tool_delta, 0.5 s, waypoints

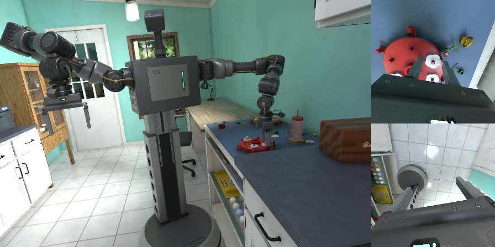R -432 171 740, 0 100 0, -90 0 -44, 110. L 381 411 1053, 1 100 0, -13 0 -99, 48. Base. Camera 481, -2 25 97, 100 10 0

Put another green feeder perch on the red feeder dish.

R500500500 L550417471500500472482 B500500501
